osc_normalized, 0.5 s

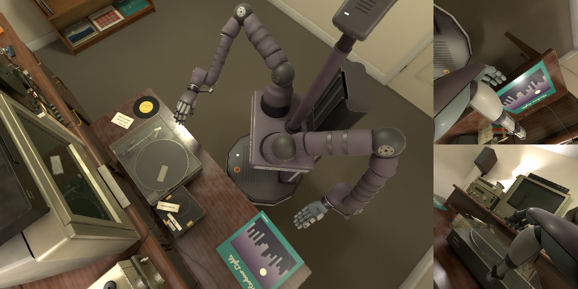R 533 1 199, 18 68 -71, 18 68 71, 114, tips 15 -24 137, 21 109 140, 4 109 140, -13 110 136, -28 111 118. L -83 485 116, 75 66 -10, 8 7 99, 114, tips 15 25 137, 21 -110 140, 4 -109 140, -12 -110 136, -28 -109 119. Camera 303 590 1297, 5 -38 -92, -100 -9 -1

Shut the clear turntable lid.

done
